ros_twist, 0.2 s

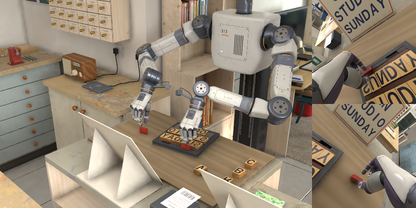R 540 -201 72, 0 0 -100, 98 17 0, 11, tips 15 28 124, 16 65 125, 6 44 75, -10 40 67, -21 39 60. L 527 61 70, -11 -2 -99, -98 -17 11, 9, tips 15 -30 124, 15 -64 126, 6 -44 74, -10 -40 66, -21 -39 60. Base. Camera 1596 930 825, -65 -65 -39, -70 72 -2

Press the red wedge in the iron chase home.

right_twist: {linear: {x: 0.000, y: 0.000, z: 0.000}, angular: {x: 0.00, y: 0.00, z: 0.00}}
right_gripper: {position: 0.011}
right_thumb: {thumb_x: 0.000, thumb_y: 0.000, thumb_z: 0.000}
right_index: {index_x: 0.000, index_y: 0.000, index_z: 0.000}
right_middle: {middle_x: 0.000, middle_y: 0.000, middle_z: 0.000}
right_ring: {ring_x: 0.000, ring_y: 0.000, ring_z: 0.000}
right_little: {little_x: 0.000, little_y: 0.000, little_z: 0.000}
left_twist: {linear: {x: 0.038, y: 0.003, z: -0.005}, angular: {x: 0.02, y: -0.28, z: 0.00}}
left_gripper: {position: 0.009}
left_thumb: {thumb_x: 0.000, thumb_y: 0.000, thumb_z: 0.000}
left_index: {index_x: 0.000, index_y: 0.000, index_z: 0.000}
left_middle: {middle_x: 0.000, middle_y: 0.000, middle_z: 0.000}
left_ring: {ring_x: 0.000, ring_y: 0.000, ring_z: 0.000}
left_little: {little_x: 0.000, little_y: 0.000, little_z: 0.000}
cmd_vel: {linear: {x: 0.000, y: 0.000}, angular: {z: 0.00}}
